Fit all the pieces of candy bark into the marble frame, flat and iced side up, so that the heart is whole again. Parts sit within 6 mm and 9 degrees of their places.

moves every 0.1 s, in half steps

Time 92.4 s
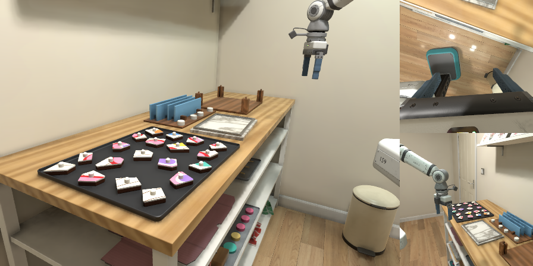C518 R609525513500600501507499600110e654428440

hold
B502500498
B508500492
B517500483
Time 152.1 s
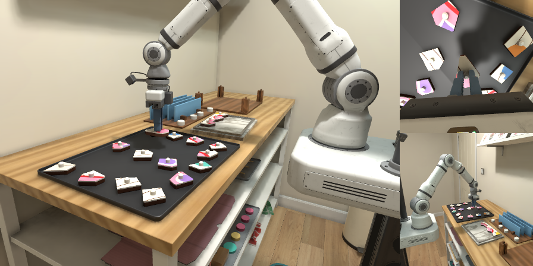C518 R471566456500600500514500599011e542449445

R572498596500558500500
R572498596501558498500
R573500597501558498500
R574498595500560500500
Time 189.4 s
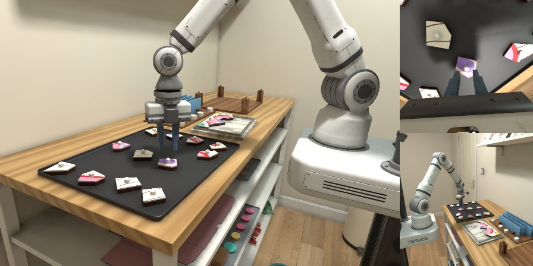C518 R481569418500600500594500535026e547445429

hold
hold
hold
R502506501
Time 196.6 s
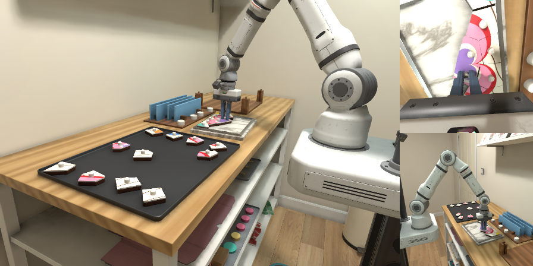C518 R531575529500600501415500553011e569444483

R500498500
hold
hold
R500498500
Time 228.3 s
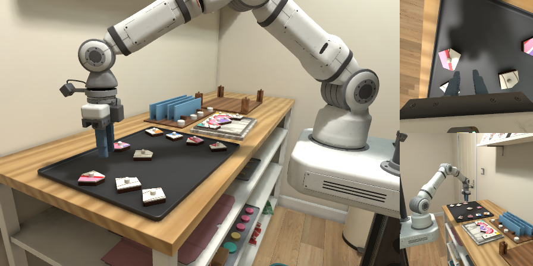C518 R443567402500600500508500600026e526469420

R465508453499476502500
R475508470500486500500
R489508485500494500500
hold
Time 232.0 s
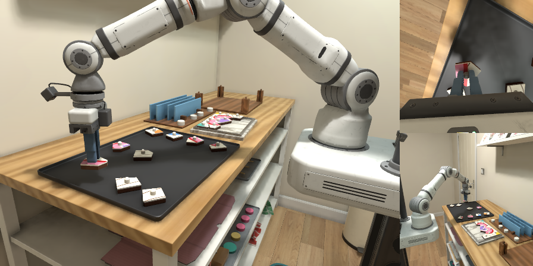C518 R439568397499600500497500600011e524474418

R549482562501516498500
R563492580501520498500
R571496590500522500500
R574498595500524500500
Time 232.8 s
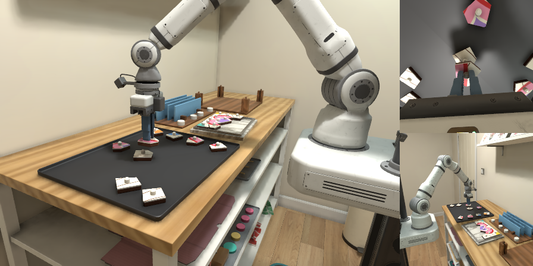C518 R467566434499600500529500596011e540451435

R576498596500524500500
R574498595501526498500
R574500595501526498500
R574500595501524498500
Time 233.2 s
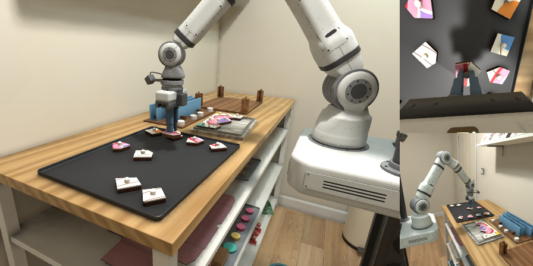C518 R481566451499600500543500590011e549444444

R576498596500524500500
R574498595500524500500
R574500595501524498500
R573500597501524498500
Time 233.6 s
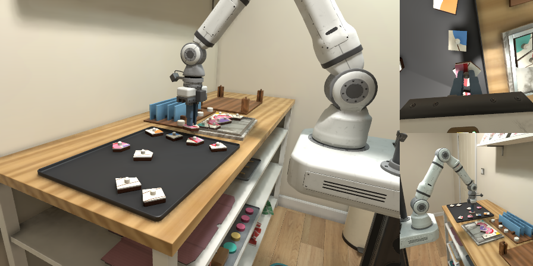C518 R498566473499600500560500580011e557439453

R573500597501524498500
R573498597502524501500
R574498595503524500500
R574498595501524498500
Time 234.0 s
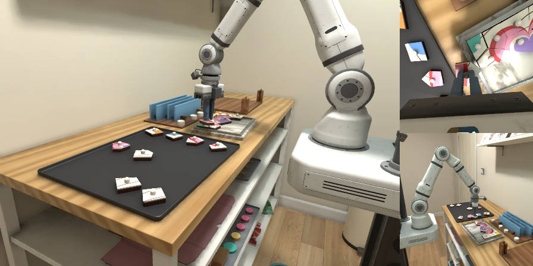C518 R512565493499600500572500569011e565437461

R573500597501524498500
R575500598501524498500
R575500598501524498500
R573500597500524500500
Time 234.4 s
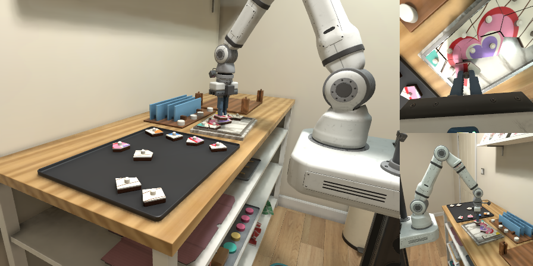C518 R527566512500600500583500556011e572436469

R572502596500524500500
R567502588501522498500
R558504576501520498500
R542506558501514498500
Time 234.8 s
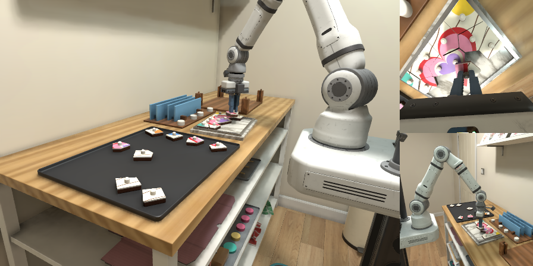C518 R540566529499600500591501542011e577438478

R528506540503510500500
R513504519
R505502506
R502502501500500500500
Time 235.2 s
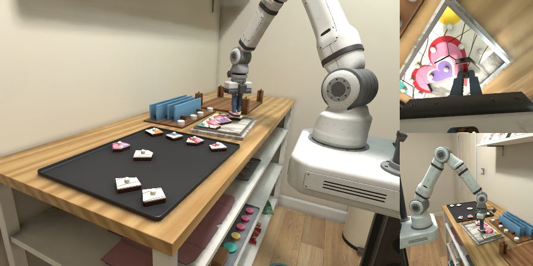C518 R543567533500600501592500540011e578439481

hold
hold
hold
R498502499
R498506499
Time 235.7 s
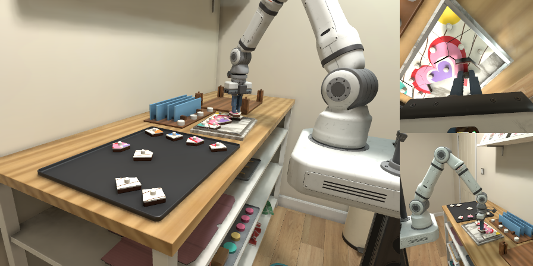C518 R543568533500600501592500540011e578439481

R498512499
R501516498
R501518498
R500518500
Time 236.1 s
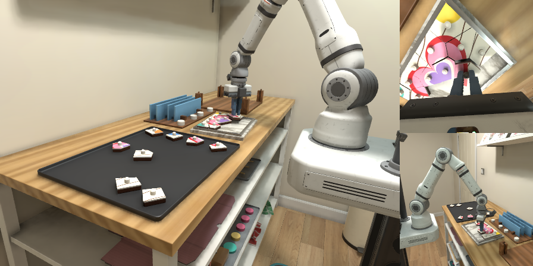C518 R543571532500600501592500540011e577440483

R500518500
R499516502
R498512503
R495508504
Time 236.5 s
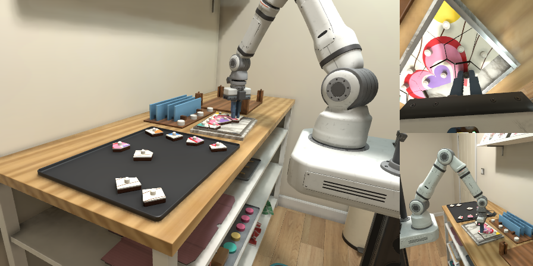C518 R543574533500600501592500540011e575442485

R495506504
R498504503
R499502502
hold
hold
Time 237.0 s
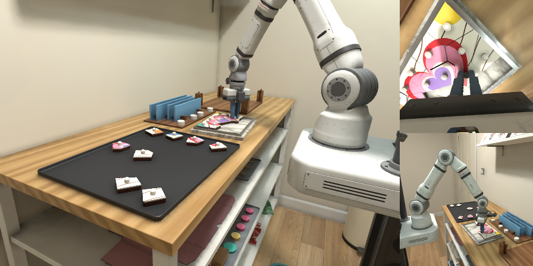C518 R542575533500600501592500540011e575443486

R500500500500500500515
R500498500
hold
hold
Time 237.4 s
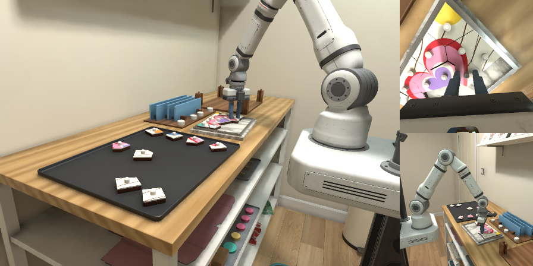C518 R542575533500600501592500540026e575443486

hold
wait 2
R500492500
R500484500
R498474499
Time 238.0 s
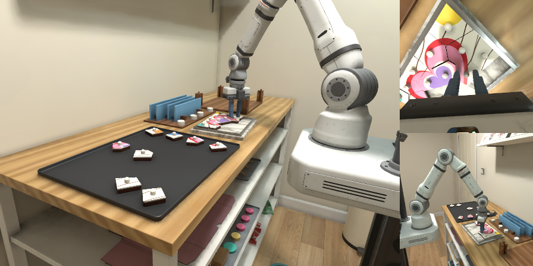C518 R542573533500600501592500540026e575442485

R498470496
R491470486
R482474470500502500500
R467482449
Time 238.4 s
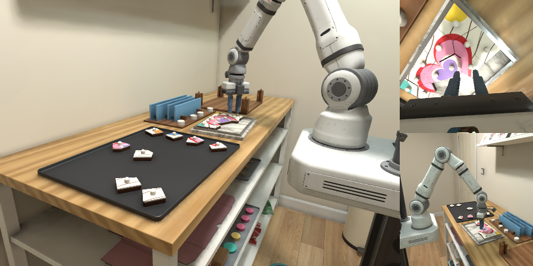C518 R539567529500600501592500539026e577439480

R456492431
R447498420
R441500414497502500500
R441500411
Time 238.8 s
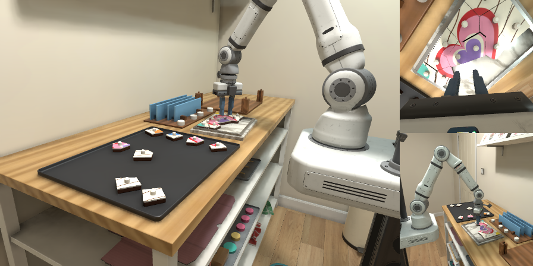C518 R529566513500600500592500538026e573437472

R440500408500502500500
R442500409500502500500
R440500408
R441500411
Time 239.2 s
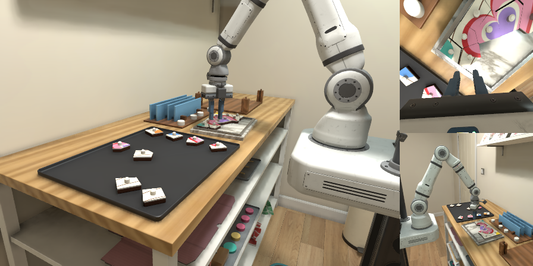C518 R517567494500600501593500537026e568436464

R441500411499502502500
R441500411
R443502412
R447504420
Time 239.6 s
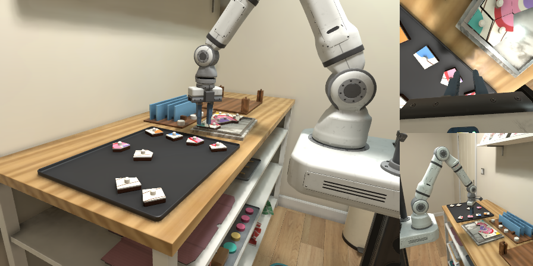C518 R505567476500600501593500536026e563437456

R454508430
R465508450497502500500
R479508468
R491506486
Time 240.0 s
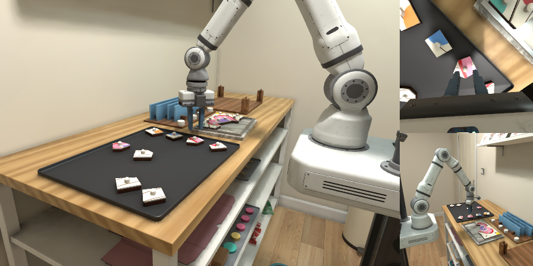C518 R499569467500600500593500535026e558439452

R496504495
hold
hold
R500500500
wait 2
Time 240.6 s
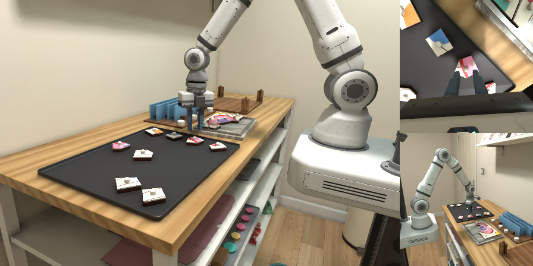C518 R499569467499600500593501536026e557439452

R500506500
R502514501
R502524501
R500528500
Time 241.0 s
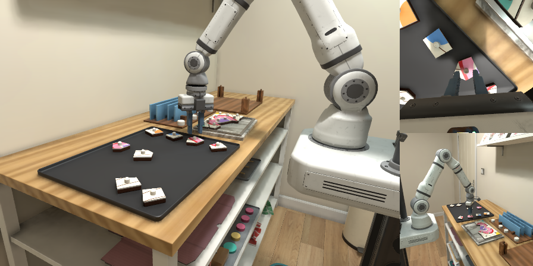C518 R499572467499600500593501536026e555440452

R500528500
R500524500
R500518500
R500510500
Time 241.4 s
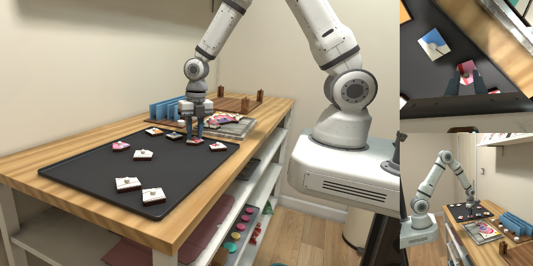C518 R499577467499600500593501536026e552443453

hold
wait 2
R500500500500500500474
hold
hold
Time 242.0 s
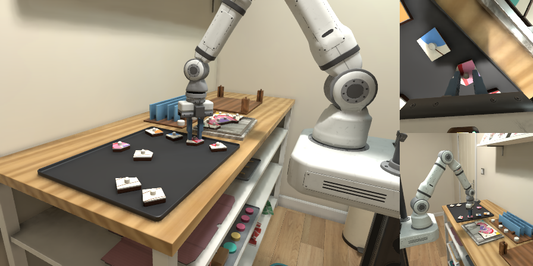C518 R499577467499600500593501536020e552443453

hold
hold
hold
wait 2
R500492500
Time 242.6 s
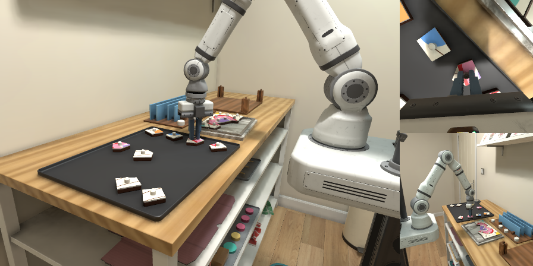C518 R499577467499600500593501536011e552443453

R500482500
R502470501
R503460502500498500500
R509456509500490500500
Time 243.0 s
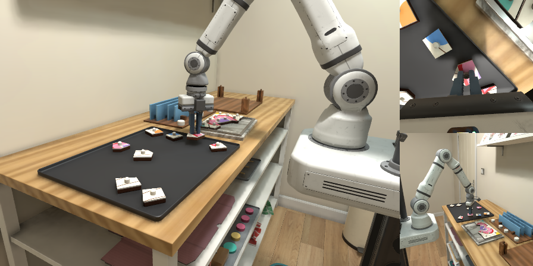C518 R499571467499600500593501537011e555440452

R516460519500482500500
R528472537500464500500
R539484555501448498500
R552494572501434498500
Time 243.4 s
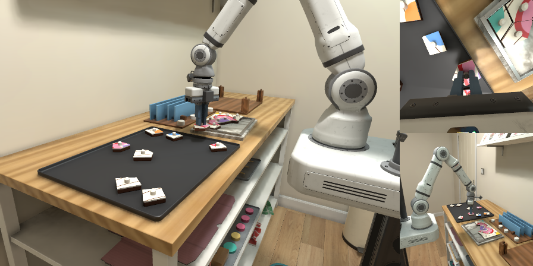C518 R504566474500600500582501557011e562437454

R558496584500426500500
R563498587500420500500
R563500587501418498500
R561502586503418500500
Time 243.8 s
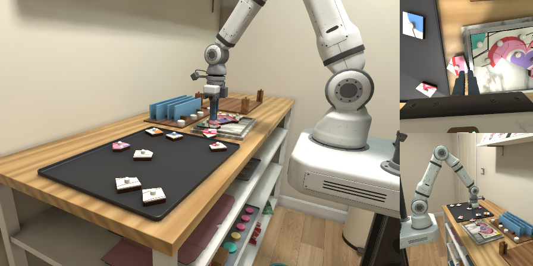C518 R516566491500600499542501591005e568436461

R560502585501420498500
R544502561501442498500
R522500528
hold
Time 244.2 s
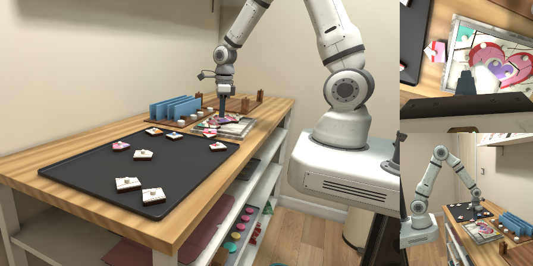C518 R525566504500600500503500600000e571436467

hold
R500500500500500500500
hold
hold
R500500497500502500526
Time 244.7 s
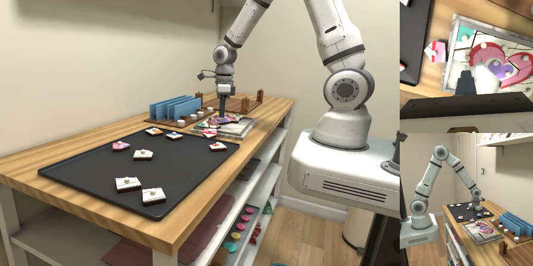C518 R525566503501600500503500600000e571436466

R496500495502506501500
R487504483506514502500
R481506472509526501500
R470510456513538502500
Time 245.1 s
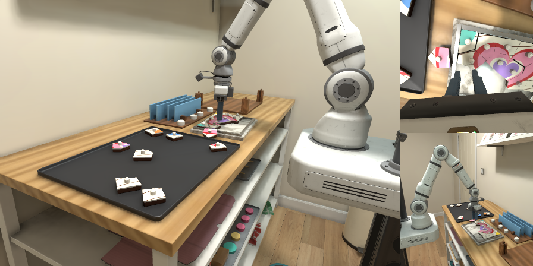C518 R522567499500600504516496599026e570435464

R464510447518548503500
R460512442519554501500
R460512442519554501500
R466510451516546499500
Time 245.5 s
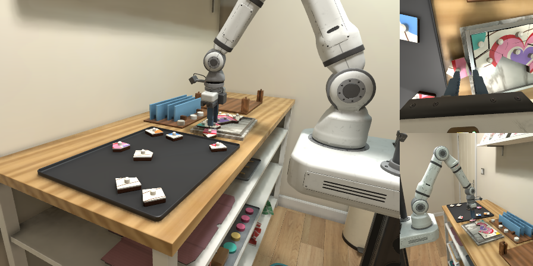C518 R514569488503598517549484585026e564436457

R475508463513534499500
R486504478507522500500
R494502488503512500500
hold
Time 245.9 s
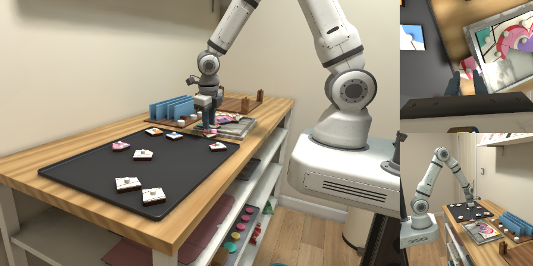C518 R511570483506598521561480577026e560438454

hold
hold
R504504505501500498500
R506510509505500496500
R506518512506502495500
